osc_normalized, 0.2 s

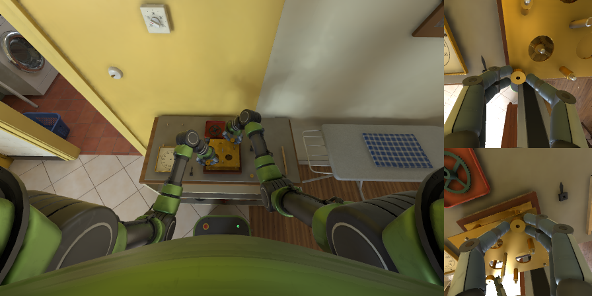R 573 -60 116, 0 -1 -100, -27 -96 1, 23, tips 0 -22 145, 12 18 146, -12 18 147. L 436 76 118, 0 1 -100, -17 -98 -1, 23, tips 0 22 145, 12 -18 146, -12 -19 147. Base. Head 0 63. Camera 97 0 953, 45 0 -89, 0 -100 0

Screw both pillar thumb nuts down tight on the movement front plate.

[0.000, 0.000, 0.003, 0.001, -0.002, 0.653, 0.61, 0.000, 0.000, 0.000, 0.000, 0.000, 0.000, 0.000, 0.000, 0.000, 0.007, 0.003, 0.001, 0.009, 0.003, 0.661, 0.63, 0.000, 0.000, 0.000, 0.000, -0.008, 0.001, 0.000, -0.008, 0.000, 0.000, 0.000, 0.000, 0.000, 0.000]
